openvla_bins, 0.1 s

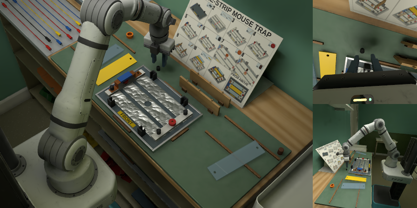R 12 -169 1562, 1 63 77, 87 37 -31, 34. Base. Camera 1181, -1 -63 -78

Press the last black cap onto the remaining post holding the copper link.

128 128 132 128 128 128 79 128 128 128
